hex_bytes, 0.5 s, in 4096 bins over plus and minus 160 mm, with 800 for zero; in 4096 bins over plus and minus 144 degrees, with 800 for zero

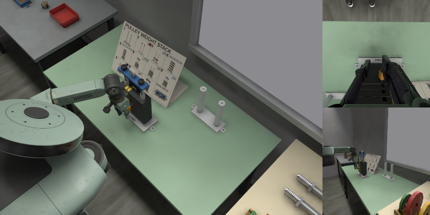R -192 1288 863, 9 99 8, -69 0 72, 30. Base. Camera 1418, -1 82 57, 100 1 0

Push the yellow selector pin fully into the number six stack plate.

7557FB819800800800BF7800800800
